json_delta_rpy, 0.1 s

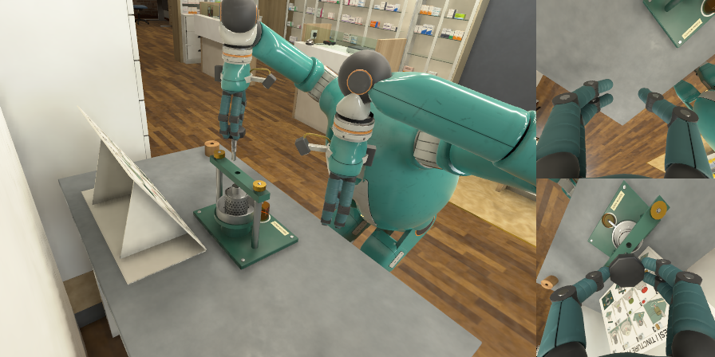R 500 -1 298, 0 -1 -100, 62 79 0, 42, tips 0 -29 145, 12 29 147, -12 30 146. L 429 290 249, 0 0 -100, -64 -76 0, 35, tips 0 26 145, 12 -25 146, -12 -25 146. Base. Camera 772 640 590, -43 -74 -52, -89 46 8

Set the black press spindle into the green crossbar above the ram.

{"right": {"position": {"x": -0.2, "y": 2.0, "z": -1.7}, "rotation": {"roll": -0.1, "pitch": 0.0, "yaw": 0.6}, "grip": 0.21}, "left": {"grip": 0.27}}
